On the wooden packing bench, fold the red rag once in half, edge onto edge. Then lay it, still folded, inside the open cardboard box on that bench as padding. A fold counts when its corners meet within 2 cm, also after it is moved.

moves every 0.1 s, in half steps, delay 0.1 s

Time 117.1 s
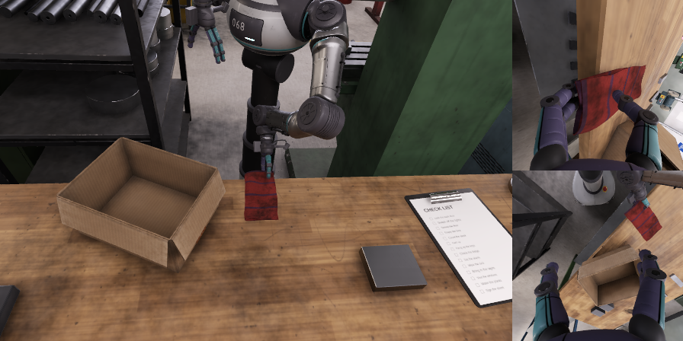C545 R475577423500600500577500436083t500450596i508549597m492549597e459518474 L518659406507572431507431428026t500521596i508483597m492486597e543600396

L499498508t500495500i500506500m500505500
L499498508t500495500i500506500m500505500
Lt500495500i500506500m500505500
L501500504t500495500i500506500m500505500
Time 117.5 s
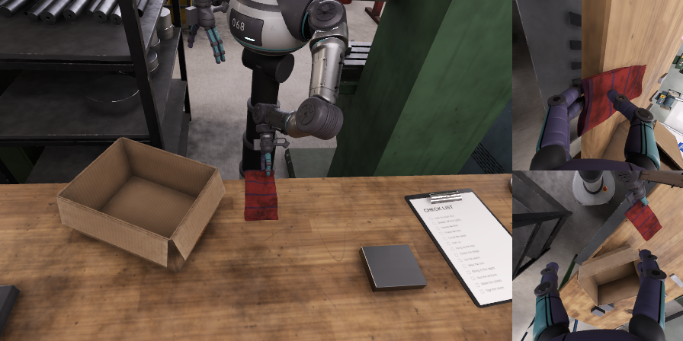C545 R475577423500600500577500436083t500450596i508549597m492549597e459518474 L518659407507572431507431428014t500515596i508490597m492491597e542601397

Lt500495500i500506500m500505500
Lt500495500i500506500m500506500
Lt500495500i500506500m500506500
Lt500495500i500507499m500506499
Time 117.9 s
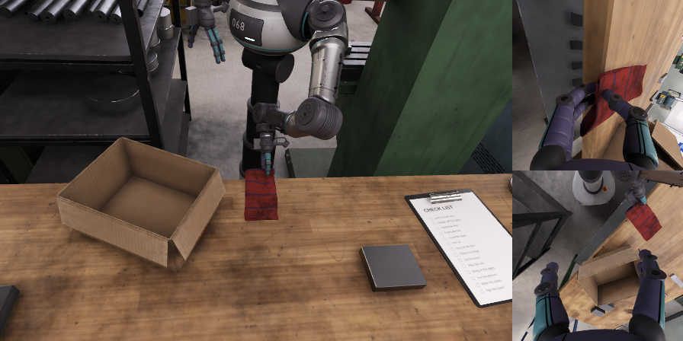C545 R475577423500600500577500436083t500450596i508549597m492549597e459518474 L518659408507572431507431428002t500510596i508496597m492497597e542601397

Lt500494499m500505499
Lt500493499
Lt500495498i500505498
L500496500502500500500t500490496i500509496m500508496
L501480490512500500500t500486493i500513494m500512494
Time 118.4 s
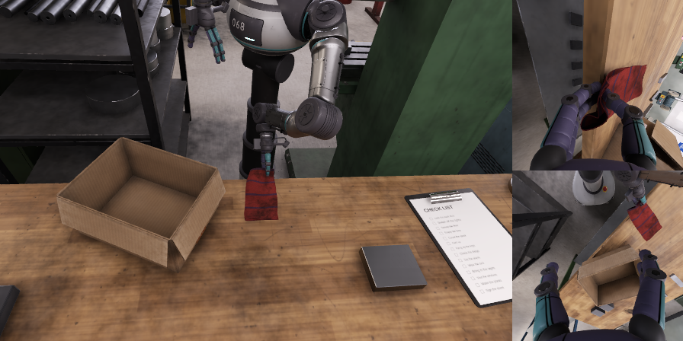C545 R475577423500600500577500436083t500450596i508549597m492549597e459518474 L518659408507572431507431428000t500509597i508498598m492499598e542601397

L501460478522500501500t500485492i500513493
L505446461529500502500
L505438447529500504500t500486493m500511494
L505436437529500502500
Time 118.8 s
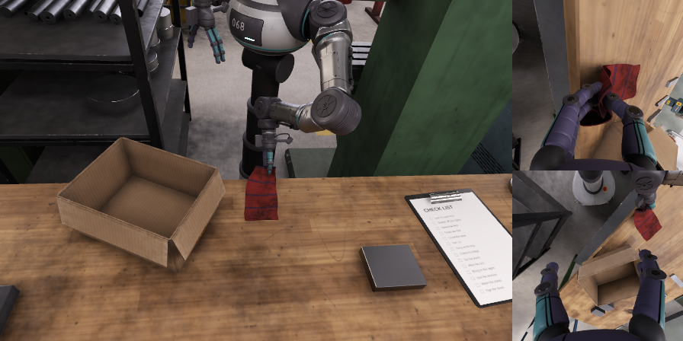C545 R475577423500600500577500436083t500450596i508549597m492549597e459518474 L518650402506583444508444418000t500508597i508500598m492500598e549592391

L507434432529500502500
L504430431523500503500
L502426431516500502500
L501420433510500501500
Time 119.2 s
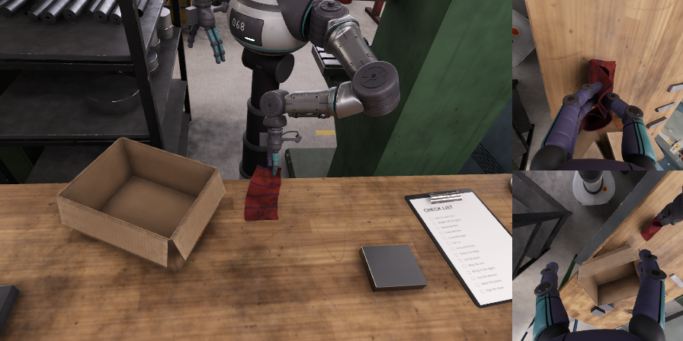C545 R475577423500600500577500436083t500450596i508549597m492549597e459518474 L519635387504592461509460409000t500508597i508500598m492500598e565575389

L497416438502502502500
L493420450496508501500
L491426465494514503500
L489432481491522505500
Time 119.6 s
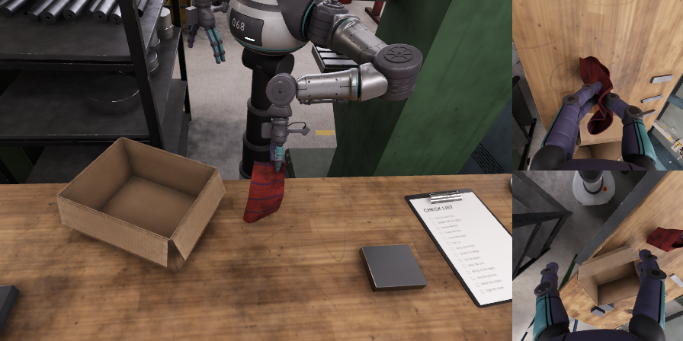C545 R475577423500600500577500436083t500450596i508549597m492549597e459518474 L518618375501592462506462408000t500508597i508500598m492500598e572567391

L489436493489530506500
L488438500487534508500
L486440500487534508500
L486440500489534508500
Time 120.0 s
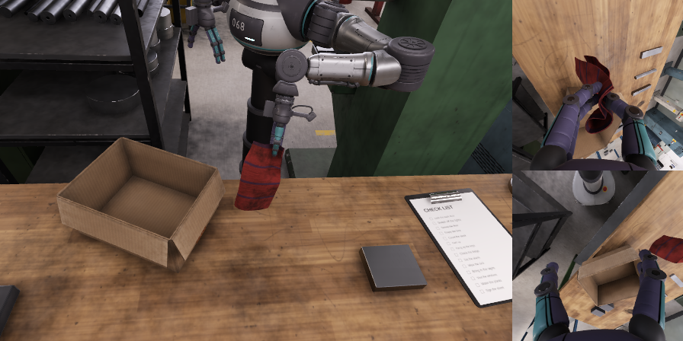C545 R475577423500600500577500436083t500450596i508549597m492549597e459518474 L516604373487589455488454412000t500508597i508500598m492500598e576563393

L486440500489534510500
L486440500489534510500
L486442500489534508500
L478448499487532508500
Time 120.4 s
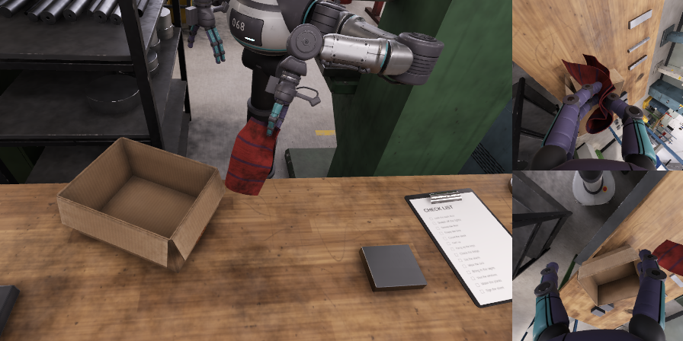C545 R475577423500600500577500436083t500450596i508549597m492549597e459518474 L512591373470583454469446422000t500508597i508500598m492500598e580561396

L464454499487532510500
L443468498489534508500
L427482496489534508500
L417490496489534510500e448496475
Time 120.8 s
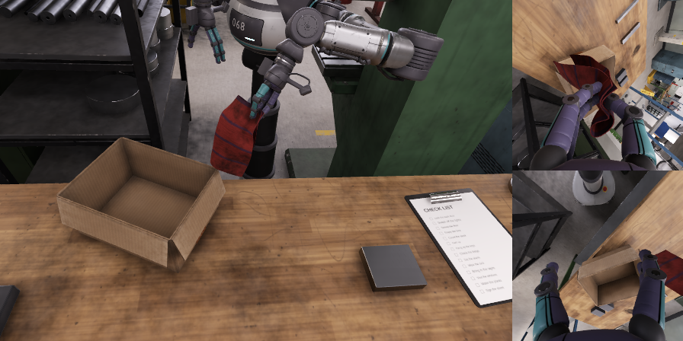C545 R475577423500600500577500436083t500450596i508549597m492549597e459518474 L502582372454577456455437437000t500508597i508500598m492500598e578559395

L414492494487534510500
L415492496487534508500
L415492496487534508500
L415492496489534510500
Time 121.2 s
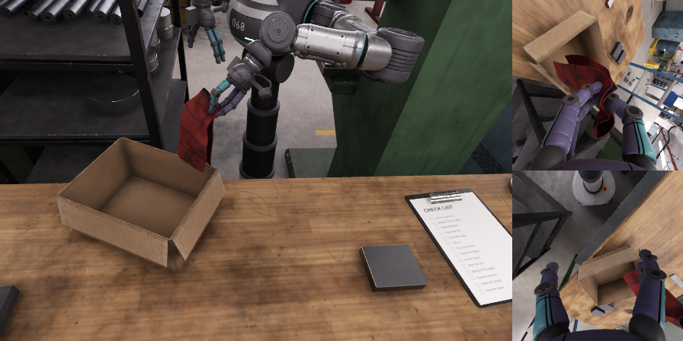C545 R475577423500600500577500436083t500450596i508549597m492549597e459518474 L483580371439570463445429456000t500508597i508500598m492500598e566557390

L414492494489534510500
L410498495489534508500
L406504495489532508500
L404508495487532510500
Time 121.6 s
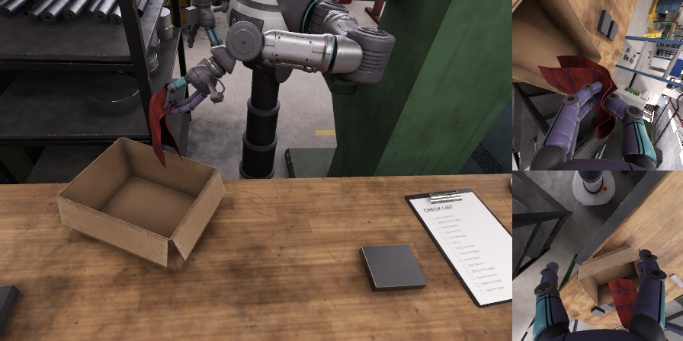C545 R475577423500600500577500436083t500450596i508549597m492549597e459518474 L464580370427563475441423477000t500508597i508500598m492500598e552557387

L404512495487534510500
L402514494487534508500
L404514491487532508500
L422510493489528508500
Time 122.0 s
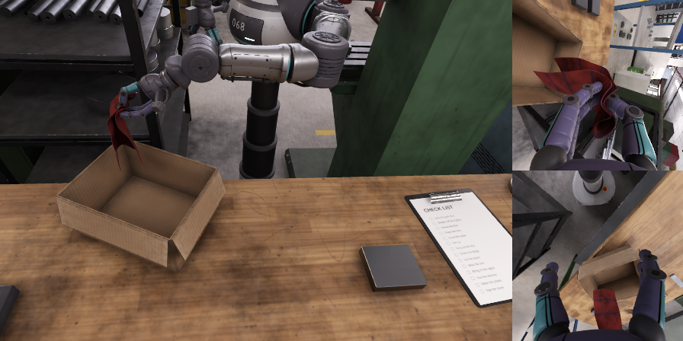C545 R475577423500600500577500436083t500450596i508549597m492549597e459518474 L442582368418557490443418499000t500507597i508500598m492500598e533561388

L445508496493520505500
L471504498496510503500
L492502497
L500500498
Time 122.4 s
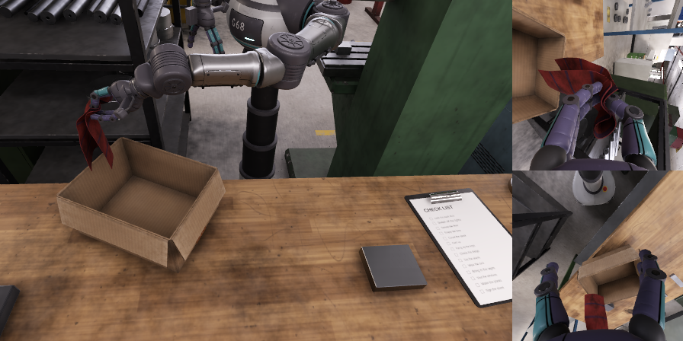C545 R475577423500600500577500436083t500450596i508549597m492549597e459518474 L432584368416554498446416509000t500507597i508500598m492500598e518566394

hold
hold
hold
hold
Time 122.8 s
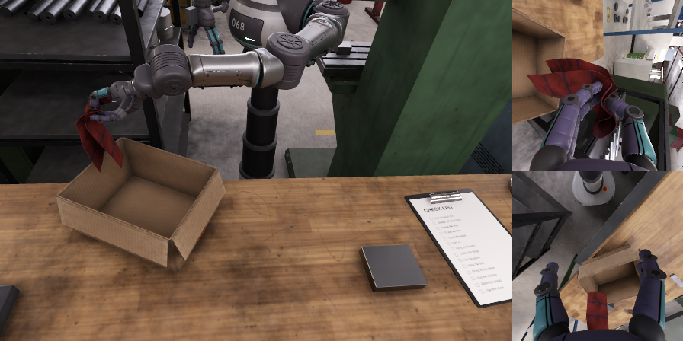C545 R475577423500600500577500436083t500450596i508549597m492549597e459518474 L432584368416554498446416509000t500507597i508500598m492500598e517566394

hold
hold
hold
hold
